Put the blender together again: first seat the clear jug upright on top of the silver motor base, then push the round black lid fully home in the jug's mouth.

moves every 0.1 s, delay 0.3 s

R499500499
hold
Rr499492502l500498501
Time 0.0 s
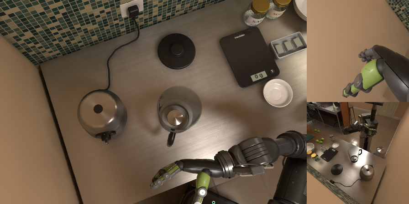C577 R511681235445501416416498555084t516498613i525600610m507602614r489602610l471598591e615735264

R500499499r498467499l501481506
Ri501500500r499447479l502457498
Rr500455457l503450477
Rr501478456l503467463
Rl501488469
hold
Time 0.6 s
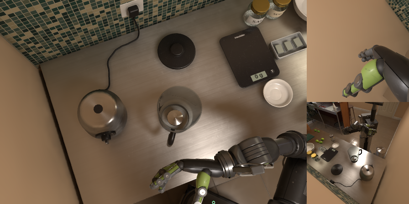C577 R512681235445501416416499555084t516498613i526600610m507602614r487557601l472566595e615735264

Rr500501497
R494500501500503500500t500506500i500495502m500494500
R487499505500508501500t500512500i500490503m500488500r500500499
R478498510500515501500t500512500i500490503m500488500
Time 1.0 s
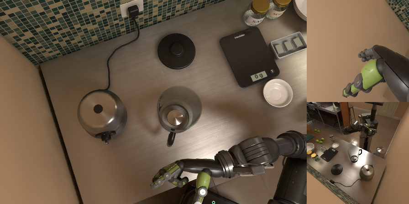C577 R512681235445501416416499555084t516498613i526600610m507602614r488546565l474544559e615735264

R470498514500521502500t500511500i500490502m500488500
R466498518500525502500t500511500i500489502m500488500
R467498520500527503500t500510500i500490501m500488500
R472498522500529503500t500509500i500491501m500490500
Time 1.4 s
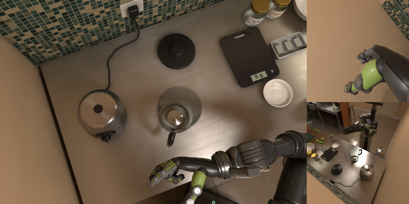C577 R505681239434500425425498566066t516509614i526591612m506591614r488546564l474543559e614731266

R477500523499529504500t500508500i500492501m500495500
R483501523499529504500t500503500i500498500m500497500
R487503524499529504500t500504500i500497500
R492505523499529503500t500505499i499499500m500496499l500500499
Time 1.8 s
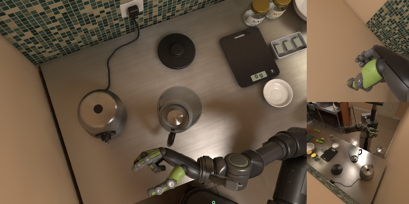C577 R493680248412498453453495588042t516520614i526579614m506577614r488546563l474543559e607722269

R496507522500529503500t501517495i499493500m500491498r500500498l501500498
R501509520500529503500t500501500i500499500m501500500r501500500l501500500
R505511519500529503500m500503501r500500501
R509514516499529503500m500505501r500500501l500500501
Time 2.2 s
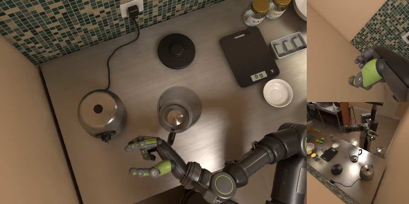C577 R488682258401493489490495599033t516526613i526575614m506574614r488546563l474544558e598714270

R512517514499529503500
R516519511499528503500t500498500
R519521509500529503500
R512521499499521502500e475479490
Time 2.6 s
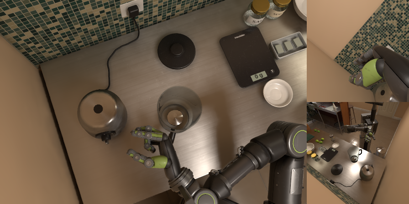C577 R490687267404489527528495596031t516527613i526573614m507575614r488546564l475543558e588707269

R506516494500514501500e485456477
R511508500500512501500e498444468
R516504505500513501500e501456471
R514505504499511501500e497472478
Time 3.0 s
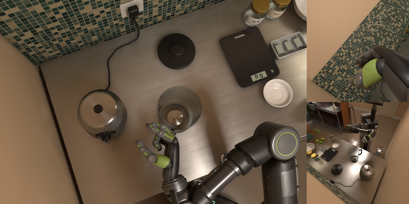C577 R496695270418486556556498583033t516525613i526573614m507575614r488546564l474543558e579698265

R508509501499509500500e492479480
R506509500499509500500e491479478
R512515496499514501500e482471462
R521523493499521502500e471468446
